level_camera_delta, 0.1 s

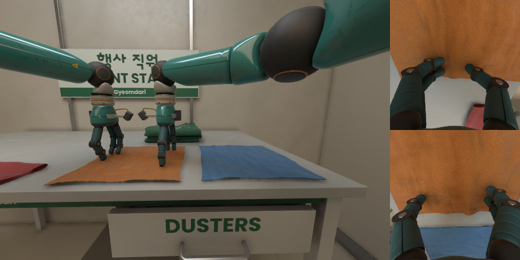R -88 132 398, 0 100 1, -1 -1 100, 115, tips 0 -67 146, 12 66 147, -12 66 147. L -276 133 403, 0 100 2, 0 2 -100, 38, tips 0 28 145, 12 -28 147, -12 -27 146. Base. Head 0 9. Camera 957, 0 15 99, 100 0 0

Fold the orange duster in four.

R501499500500500500495t500503500i500497500m500496500 L501499499500500500501t500500500i500500500m500499500 B500500500 E499500
